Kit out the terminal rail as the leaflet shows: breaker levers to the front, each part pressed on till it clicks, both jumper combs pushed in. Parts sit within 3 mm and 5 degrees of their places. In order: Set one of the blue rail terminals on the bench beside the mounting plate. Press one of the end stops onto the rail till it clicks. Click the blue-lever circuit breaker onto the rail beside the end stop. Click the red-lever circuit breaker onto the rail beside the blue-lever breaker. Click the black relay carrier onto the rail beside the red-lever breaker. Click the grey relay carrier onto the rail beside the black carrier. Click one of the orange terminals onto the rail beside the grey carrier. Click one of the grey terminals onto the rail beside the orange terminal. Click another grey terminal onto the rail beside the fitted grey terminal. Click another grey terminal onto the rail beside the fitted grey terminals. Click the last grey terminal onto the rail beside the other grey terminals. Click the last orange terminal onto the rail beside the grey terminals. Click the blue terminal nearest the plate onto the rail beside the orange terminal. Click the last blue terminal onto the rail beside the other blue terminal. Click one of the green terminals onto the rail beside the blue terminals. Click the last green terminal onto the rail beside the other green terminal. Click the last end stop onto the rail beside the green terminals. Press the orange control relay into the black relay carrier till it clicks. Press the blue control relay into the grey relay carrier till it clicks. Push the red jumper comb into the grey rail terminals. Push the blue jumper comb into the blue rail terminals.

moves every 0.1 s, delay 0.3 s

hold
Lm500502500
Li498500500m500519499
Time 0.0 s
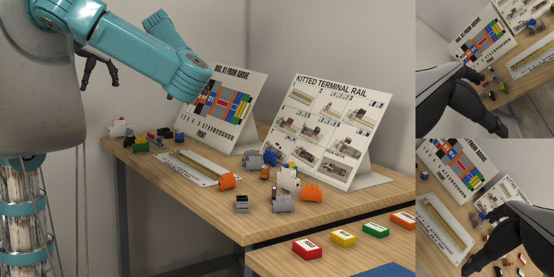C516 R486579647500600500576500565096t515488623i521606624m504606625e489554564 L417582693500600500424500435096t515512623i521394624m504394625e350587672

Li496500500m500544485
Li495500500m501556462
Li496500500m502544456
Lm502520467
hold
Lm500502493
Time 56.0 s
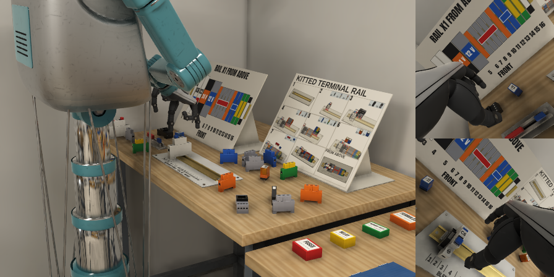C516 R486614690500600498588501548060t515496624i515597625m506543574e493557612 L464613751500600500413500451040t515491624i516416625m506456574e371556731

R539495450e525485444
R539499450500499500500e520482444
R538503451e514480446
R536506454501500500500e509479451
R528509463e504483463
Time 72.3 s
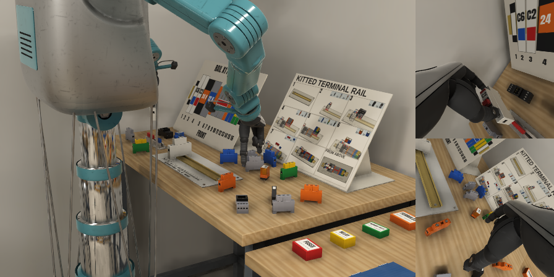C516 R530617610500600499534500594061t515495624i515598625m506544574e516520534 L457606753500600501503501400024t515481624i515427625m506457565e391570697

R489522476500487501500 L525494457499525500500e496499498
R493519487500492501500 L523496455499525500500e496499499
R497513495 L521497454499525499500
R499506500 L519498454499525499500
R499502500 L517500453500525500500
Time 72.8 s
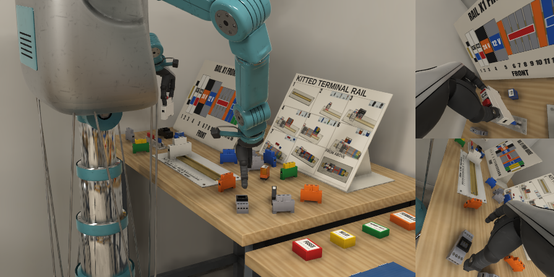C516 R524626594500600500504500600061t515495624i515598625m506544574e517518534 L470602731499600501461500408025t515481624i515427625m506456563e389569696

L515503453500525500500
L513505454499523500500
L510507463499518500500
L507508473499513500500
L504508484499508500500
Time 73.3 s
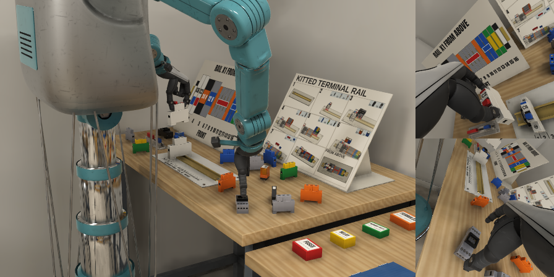C516 R523629594500600500502500600061t515495624i515598625m506544574e517519535 L479602706500600501424500435025t515481624i515427625m506456563e389569695

L501507491499505500500
L500504497
hold
hold
hold
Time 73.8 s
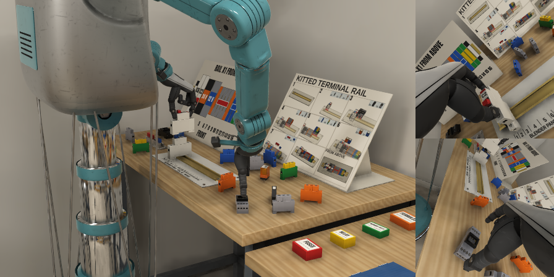C516 R523629594500600500502500600061t515495624i515598625m506544574e517519535 L481606695499600500413499451025t515481624i515427625m506456563e389569694

L501505500501499500500e501500502
L501511500502499500500
L501516500502500500500
L500518500
L500520500
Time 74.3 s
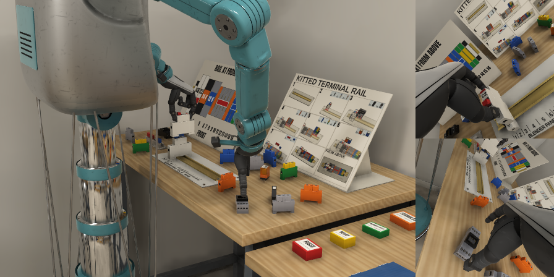C516 R523629594500600500502500600061t515495624i515598625m506544574e517519535 L482609695499600501413500450025t515481624i515427625m506456563e389569695

L500521500
L500522500
L500521500
L499516501
L498511502
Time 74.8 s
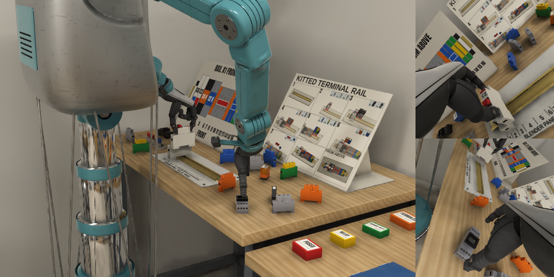C516 R523629594500600500502500600061t515495624i515598625m506544574e517519535 L482620695499600502413500450025t515481624i515427625m506456563e388570694

L498508502
L499508501
L499509501
L498511501500500501500
L497510501
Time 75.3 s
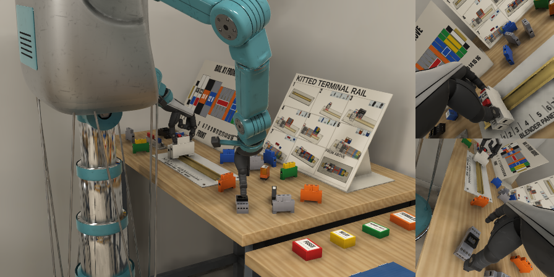C516 R523629594500600500502500600061t515495624i515598625m506544574e517519535 L481627696499600502413500450025t515481624i515427625m506456563e388570693

L496512501t501477495i503521495m500499499
R501500501 L496513502
L495514502500500502500
L495515501
L495516501
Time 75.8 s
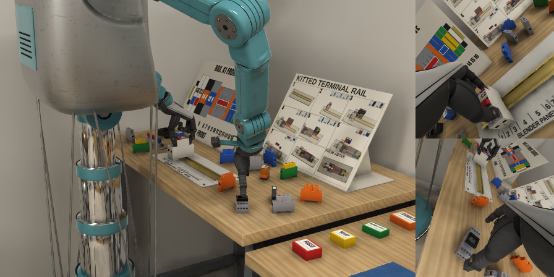C516 R523629594500600500502500600061t515495624i515598625m506544574e517519535 L481629696500600502413501450025t515482624i515428625m506455563e388569693

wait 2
L498509501t501488498i501511498
L500502500t500501500i500501500
L501501500i500499500
L500501500500500501500t500501500i500498500
L500499500t500501500i500498500
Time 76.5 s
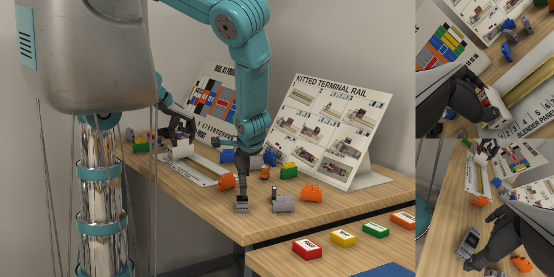C516 R523629594500600500502500600061t515495624i515598625m506544574e517519535 L481629696498600502413499450026t514483624i515428625m506455562e389570693

Lt500502500i500497500
L500499500t500507500i500491500m500501504
L500497500t500502500i500496500m500501505
L500488500t500506500i500492500m500502507
L500479501500499500500t501509500i501490500m500501507e499500505
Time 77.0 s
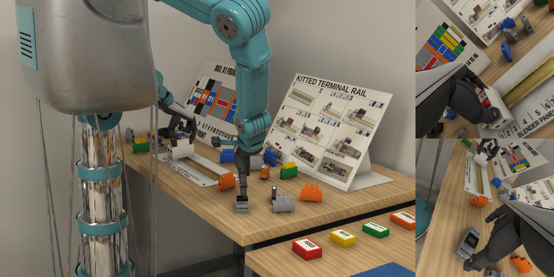C516 R523629594500600500502500600061t515495624i515598625m506544574e517519535 L481628696497600502413499450032t514486624i515423625m506455563e389570693

L498474505500497500500t501515500i501484500m500500506
L497474511500493500500t500513500i500486500m500500504
L494483523500485500500t500509500
L490493535500478500500m500500501
L488499542500474500500m500500501
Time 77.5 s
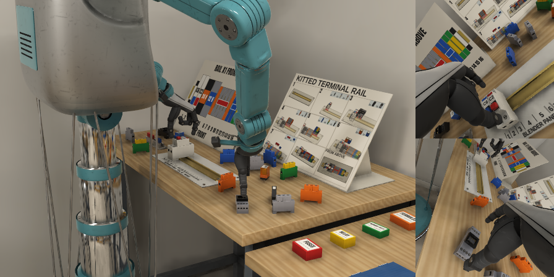C516 R523629594500600500502500600061t515495624i515598625m506544574e517519535 L481618698498600502416499446055t515501624i515405625m506456573e388570694

L488500543500472500500e504500503
L488501543500472500500e507499511
L488502545501472499500e509500508
L488502545501472499500e512501504
L488503543500472500500e514500512
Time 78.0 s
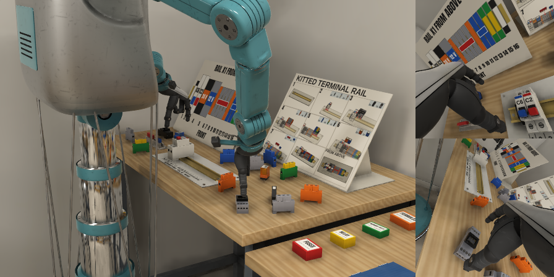C516 R523629594500600500502500600061t515495624i515598625m506544574e517519535 L475616719498600499450498413061t515505624i515402625m506457574e390570694

L488504543500473500500e516499514
L488505544501473500500e518500509
L488507543501472500500e521499509
L488508542501473500500e521496518
L488510542501474500500e522494521
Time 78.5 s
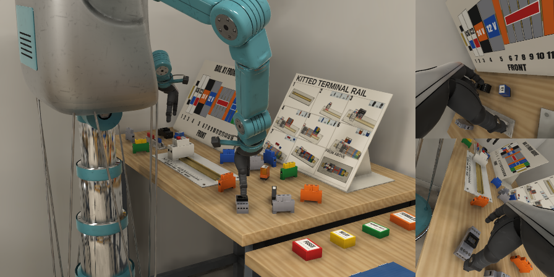C516 R523629594500600500502500600061t515495624i515598625m506544574e517519535 L469618741499600499495499400061t515505624i515402625m506457574e398570699

L489513540501475500500e525494517
L492515532501479500500
L494515522501486500500
L496513512500492500500
L498509505
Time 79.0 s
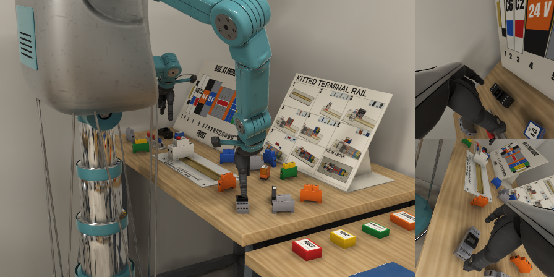C516 R523629594500600500502500600061t515495624i515598625m506544574e517519535 L463623764500600500544500410061t515505624i515402625m506457574e410567708

L500505502
L500502501501500500500
L500500500
hold
L500501500t500497500i500504500
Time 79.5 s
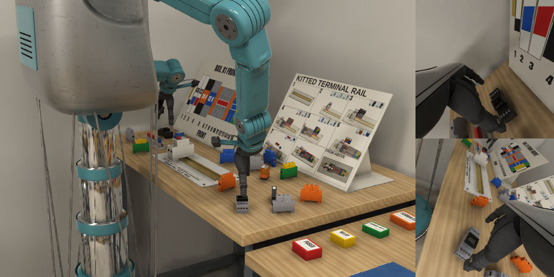C516 R523629594500600500502500600061t515495624i515598625m506544574e517519535 L461629769500600500553500415061t515505624i515402625m506457574e414566709

L500506500t500496501i500506501
L501512500500499499500t501487502i501514502m500500498
L501516500t500499500i500503500m500499500
L500519500500499500500t500491501i500509501m500500499e506497505
L500518500t500505499i500493499m500500501e505496508
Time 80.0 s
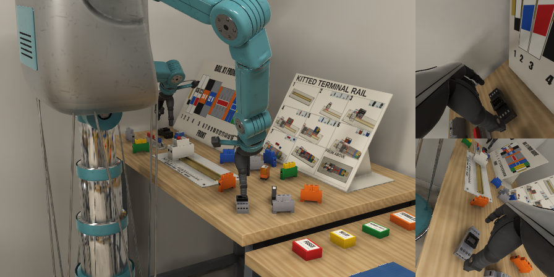C516 R523629594500600500502500600061t515495624i515598625m506544574e517519535 L462631769500600500554500416053t515501625i515408626m506457574e414566709

L500514501t500500499i500502500e504497506
L500510500t500499500i500504500m500500499e503498503
L500504500t500496500i500508500m500500497
Lt500494501i500508500
L500501500t500492500i500508500m500500497
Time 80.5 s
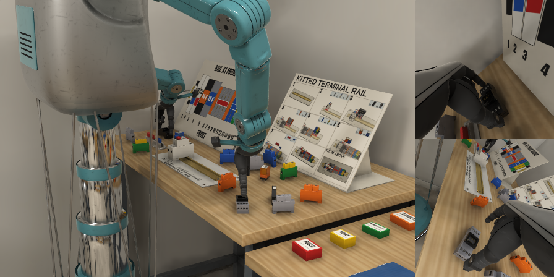C516 R523629594500600500502500600061t515495624i515598625m506544574e517519535 L462639769500600500554500416050t515498625i515410626m506456574e417564712

Lt500490500i501508500m500500497
Lt500489500i501509500
Lt500488500i501511499m500500498
Lt501487500i501513499
L500498500t501485500i501514499m500500499
L500490499t501483500i501516499m500500499
L501479497500502500500t501482499i501517498m500500498
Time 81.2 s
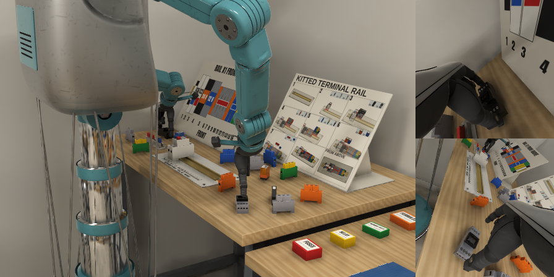C516 R523629594500600500502500600061t515495624i515598625m506544574e517519535 L462640769500600500554500416046t515496625i515415626m506456568e417564712

L504468488500508500500t501481499i501518498
L506461478500514500500t501480499i501519498
L509465467500519500500t500479499i501520498m500499499
L511472460500523500500t501478499i502521498m500499499
L513478457500525500500t501477499i502522498e476503494
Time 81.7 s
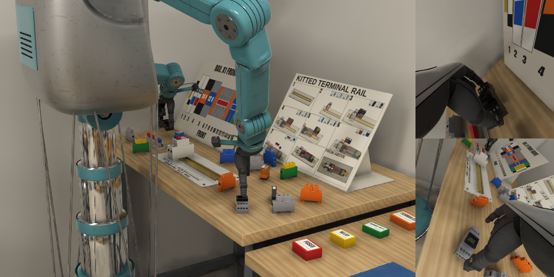C516 R523629594500600500502500600061t515495624i515598625m506544574e517519535 L463627764500600500545500410045t516496625i515415625m506456566e409567709

L513483457499526501500t501476498i502523497m500500499
L513487457499526501500t501475498i502524497
L513490456500526500500t501473498i502526497m500500498
L513492455500526500500
L513494455499526500500
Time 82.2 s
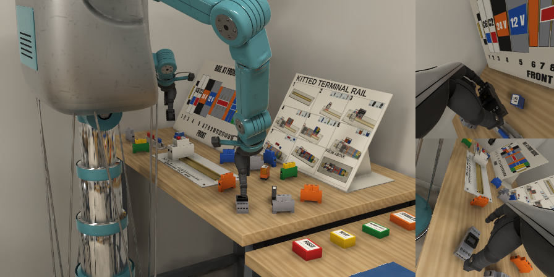C516 R523629594500600500502500600061t515495624i515598625m506544574e517519535 L470615739500600500495500400045t515496625i515415625m506456565e397568705

L513496456499527500500e492498503
L513497456499527500500e494498505
L513499456499527500500e498499503
L513501456499526499500e500499502
L513503457500525499500e503499502
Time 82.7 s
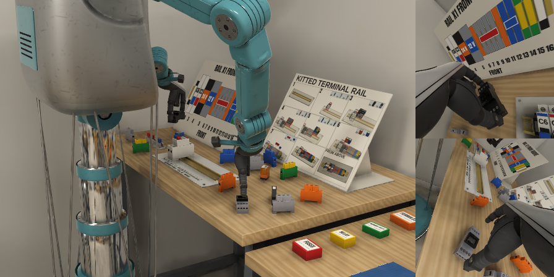C516 R523629594500600500502500600061t515495624i515598625m506544574e517519535 L477612716500600500451500413045t515496625i515415625m506455563e392568705

L512505459500524500500
L510507466499520500500
L507508476499515500500
L504508486500509500500
L502507493500504500500
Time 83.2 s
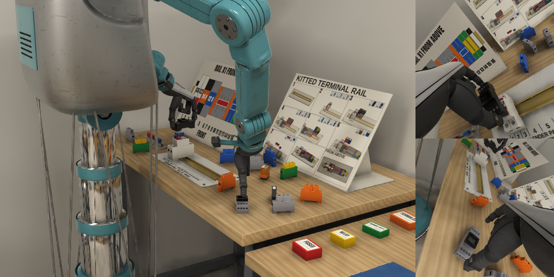C516 R523629594500600500502500600061t515495624i515598625m506544574e517519535 L483615693500600500416500445045t515496625i515415625m506455563e393568705

L501504497
hold
L500500500499500500500
hold
hold
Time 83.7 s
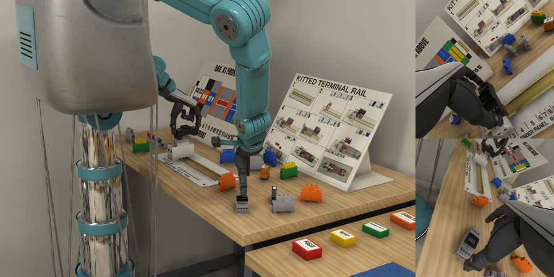C516 R523629594500600500502500600061t515495624i515598625m506544574e517519535 L484617690500600500413500450045t515496625i515415625m506455563e394568705

L500505500502500500500t502468496i502531494
L500512500503501499500t503457492i504542489
L500516500t503455491i504543488
L500518500500500500500t504453489i506545487
L500519500
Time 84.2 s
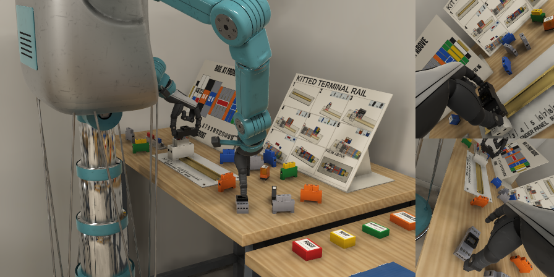C516 R523629594500600500502500600061t515495624i515598625m506544574e517519535 L484620690500600502413501451045t515495625i514415625m506455563e394568704

L500520499t503454489
L500522500
L500522500t512456490i487545485
L499517502t515456490i486545485e503500500
L498511504t517456490e501500503
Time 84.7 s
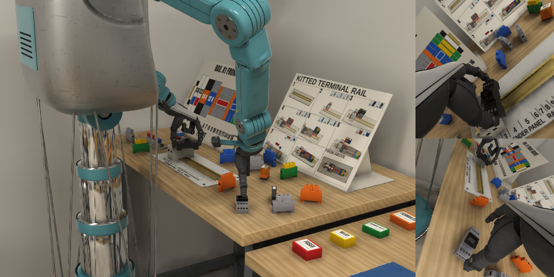C516 R523629594500600500502500600061t515495624i515598625m506544574e517519535 L484632690500600502413501451041t508492624i534417626m506455563e395569702

L499508503e501500501
L499508501i503545487e501500499
L498508501e501500499
L497508501t497454489i507543488
L496510501500499501500
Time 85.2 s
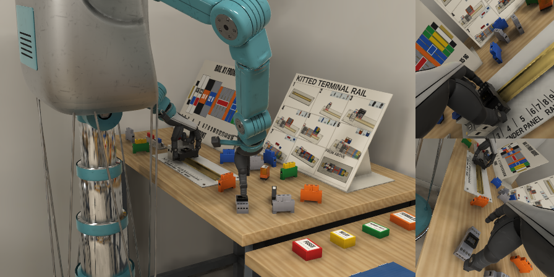C516 R523629594500600500502500600061t515495624i515598625m506544574e517519535 L484637690500600502413502451044t526495624i513416625m506455563e396569702

L495512501t495454490
L495513502500500502500
L494515502500500502500
L493516502
L492517502
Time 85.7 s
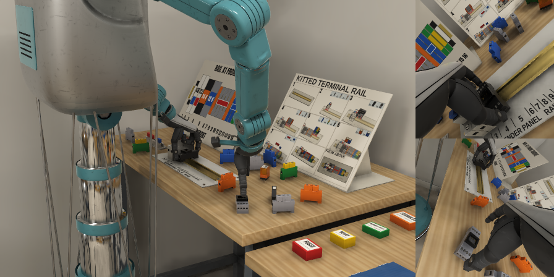C516 R523629594500600500502500600061t515495624i515598625m506544574e517519535 L484638690501600502413501451044t524494624i513416625m506455563e396569701

hold
hold
L492518503501499503500t498449487i509549484
L492519503t498448486i509550483
L492520503i509551483
L492520503
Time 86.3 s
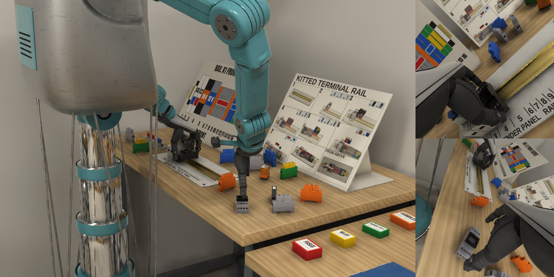C516 R523629594500600500502500600061t515495624i515598625m506544574e517519535 L484638690501600502413502451044t523494624i513415625m506455563e396569701

hold
L492519504
hold
hold
L492519504
L492520504500499504500
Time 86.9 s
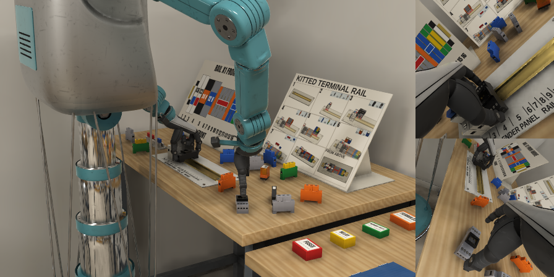C516 R523629593500600500502500600061t515495624i515598625m506544574e517519535 L484638690501600502413502451043t521493624i513414624m506455563e396569701

L491521504
L491521504501499503500
hold
hold
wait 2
L491520505
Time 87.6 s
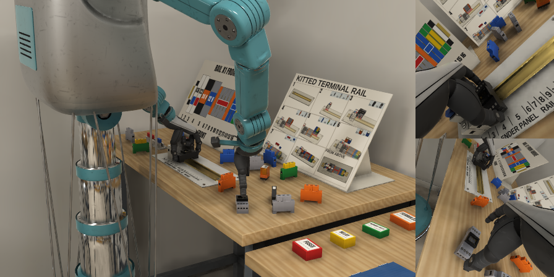C516 R523629593500600500502500600061t515495624i515598625m506544574e517519535 L484639690501600502413502451043t520492624i512413623m506455563e396569701

hold
L491521505
hold
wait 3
L497507503499499501500t501457490i507548489
L500501501498499500500t501469495i505535495
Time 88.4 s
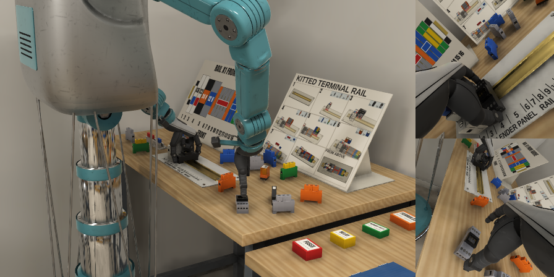C516 R523629594500600500502500600061t515495624i515598625m506544574e517519535 L483641690500600502413501452042t518491624i513412623m506455563e396569701

L501500500t500489500i502512501
L501501500t501500500i500499500
L501501499t501500500i500498500
Lt501501500i500498500
Lt501501500i500498500
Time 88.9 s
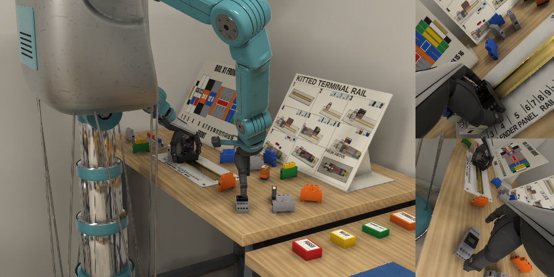C516 R523629594500600500502500600061t515495624i515598625m506544574e517519535 L484640690499600500413500451045t517493624i513411624m506456563e396569701

Lt500505500i500495500m500500502
Lt499510500i501492501m500503505
Lt498512499i501491501m500502508
R500500506500501500500 L500494500t498492500i502510501m500500510
R501499516500503500500 L500484500i501515501
